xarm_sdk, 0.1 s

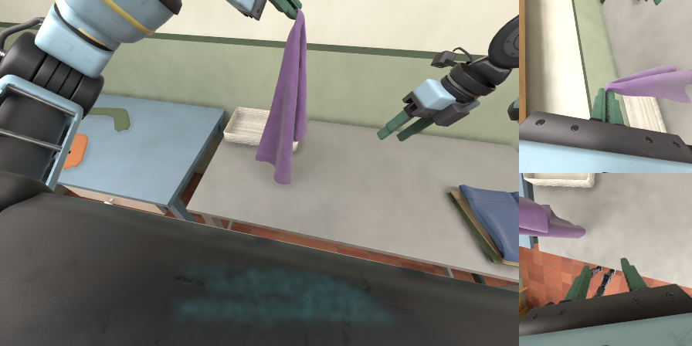R 488 -232 356, 11 28 -95, 36 -91 -23, 54. L 554 47 559, 59 -59 -55, -40 38 -84, 3. Base. Head 12 52. Camera 99 16 626, 60 13 -79, 21 -98 0
right.set_servo_cartesian([487.6, -232.4, 355.9, -166.6, -11.4, 18.8])
right.set_gripper_position(417)
left.set_servo_cartesian([553.8, 47.1, 559.3, -123.4, -0.6, -134.3])
left.set_gripper_position(27)
base.move(0.0, 0.0, 0.0)
head.move(11.9, 52.0)

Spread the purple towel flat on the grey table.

right.set_servo_cartesian([487.9, -234.0, 352.7, -164.2, -12.8, 21.8])
left.set_servo_cartesian([549.8, 46.9, 562.2, -123.1, -0.2, -141.3])
left.set_gripper_position(0)
base.move(0.0, 0.1, 0.0)
head.move(11.8, 52.0)
